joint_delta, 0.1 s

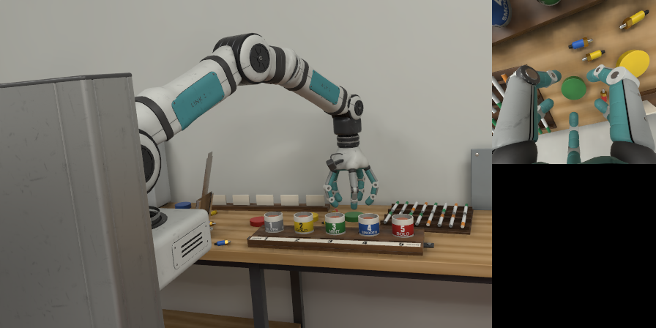R joints 22 58 58 0 64 -41, 713 -259 59, -1 0 -100, 94 33 0, 76, tips 0 -46 147, 44 -14 146, 27 37 147, -27 37 147, -43 -14 146. Torso joints 683. Base. Camera -591 -510 427, 91 38 -18, 37 -92 -9

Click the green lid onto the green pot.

R500501507501487503500t500499500i499500500m500500500r500500500l500500500 B500500500
